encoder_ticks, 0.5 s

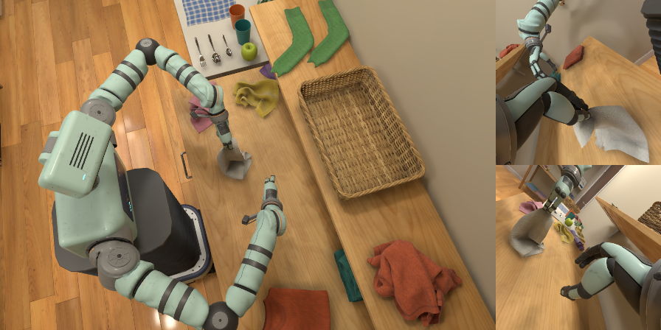R joints 74 63 -66 99 120 -43 -17, 534 -101 990, 10 24 -97, 36 90 26, 50, tips 13 8 104, 18 70 105, 4 71 105. L joints 69 67 -61 114 117 -57 -10, 442 113 971, 1 -8 -100, -17 98 -8, 0, tips 14 -27 105, 18 -40 105, 4 -39 105. Torso joints 248. Base. Camera 399 -444 2130, 8 37 -93, 96 -28 -4
2896,2766,1294,3176,3409,1555,1857,50,13,8,104,18,70,105,4,71,105,2837,2816,1349,3348,3381,1395,1932,0,14,-27,105,18,-40,105,4,-39,105,248,0,0,2048

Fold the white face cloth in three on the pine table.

2894,2733,1287,3153,3408,1541,1842,50,13,8,104,18,71,105,4,71,105,2774,2830,1330,3423,3274,1458,1962,0,15,-55,93,15,-23,96,4,-30,100,248,0,0,2048
